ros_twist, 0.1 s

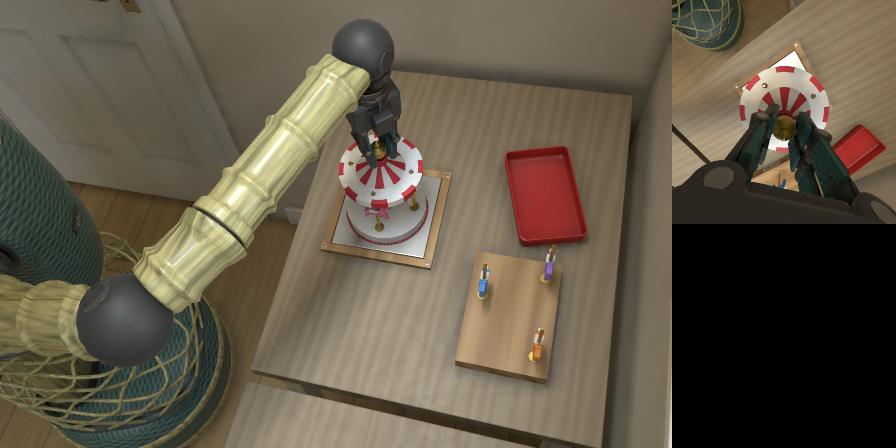R 824 -84 222, -1 1 -100, 94 33 0, 25. Camera 817 -785 1177, -7 51 -86, 98 -11 -15

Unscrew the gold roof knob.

twist: {linear: {x: 0.000, y: 0.000, z: 0.000}, angular: {x: 0.01, y: -0.02, z: 2.01}}
gripper: {position: 0.000}
